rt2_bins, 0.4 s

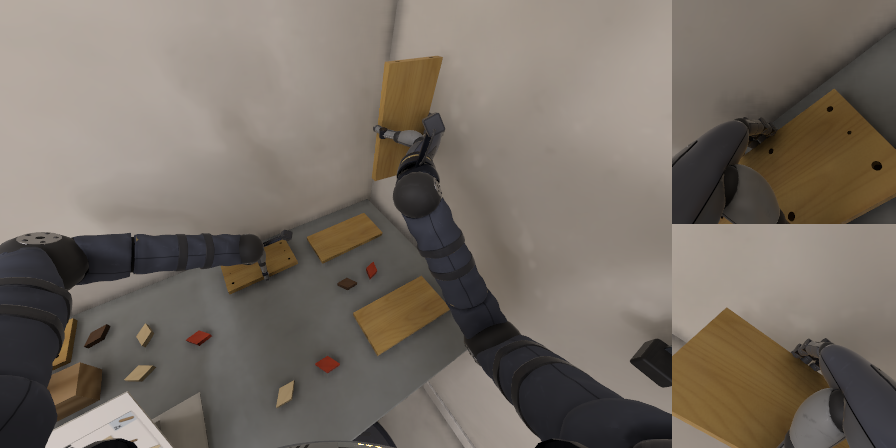R 647 -141 439, 91 42 0, 42 -91 0, 96, tips 14 -11 121, 21 119 116, 3 119 116, -13 118 115, -28 112 97. L 569 245 18, -3 -2 -100, -87 -49 3, 96, tips 15 14 121, 21 -116 118, 4 -115 120, -13 -116 115, -28 -107 101. Base. Head 0 47. Camera 131 1 674, 68 0 -73, 0 -100 0

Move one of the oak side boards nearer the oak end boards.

0 128 128 128 128 128 128 0 128 128 128 128 128 128 128 128 128 128 128 128 128 128 128 104 111 158 128 128 121 0 128 128 128 128 128 128 128 128 128 128 128 128 128 128 128 128 128 128 128 128
